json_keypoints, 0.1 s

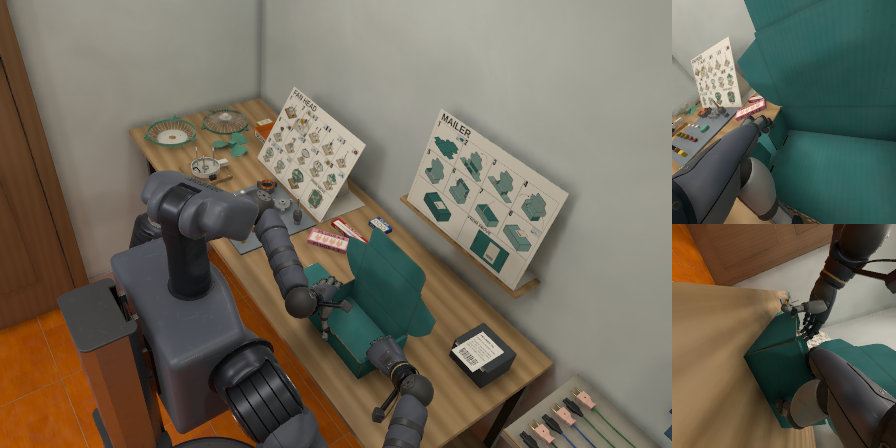R 484 -101 27, 48 36 -80, -20 93 31, 7, tips 9 35 123, 20 58 124, 4 55 124, -13 56 121, -29 59 109. L 443 63 57, 26 -11 -96, -74 -66 -12, 96, tips 15 36 106, 21 -130 107, 4 -130 108, -13 -131 104, -31 -125 83. Base. Camera -190 -647 1211, 49 57 -66, 81 -58 9
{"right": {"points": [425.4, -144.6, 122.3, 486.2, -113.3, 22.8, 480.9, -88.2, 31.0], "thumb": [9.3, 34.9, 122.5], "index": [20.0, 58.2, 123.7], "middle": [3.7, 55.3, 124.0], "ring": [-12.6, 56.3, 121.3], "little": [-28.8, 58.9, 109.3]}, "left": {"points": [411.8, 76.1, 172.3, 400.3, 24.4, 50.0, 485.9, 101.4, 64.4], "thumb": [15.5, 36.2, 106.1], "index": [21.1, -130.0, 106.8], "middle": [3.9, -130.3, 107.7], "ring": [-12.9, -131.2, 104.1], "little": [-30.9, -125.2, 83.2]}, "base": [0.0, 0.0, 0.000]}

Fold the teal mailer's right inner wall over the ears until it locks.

{"right": {"points": [427.3, -147.1, 114.3, 486.7, -109.3, 16.6, 482.1, -90.9, 23.0], "thumb": [10.3, 36.4, 122.0], "ring": [-12.5, 56.2, 121.2], "little": [-28.2, 59.0, 109.3]}, "left": {"points": [412.0, 76.8, 196.6, 397.9, 24.5, 74.8, 484.5, 100.6, 87.3], "thumb": [15.5, 24.3, 116.0], "index": [21.0, -117.2, 117.5], "middle": [3.8, -118.4, 118.6], "ring": [-12.9, -118.3, 114.5], "little": [-28.2, -114.9, 94.5]}, "base": [0.1, 0.0, 0.000]}
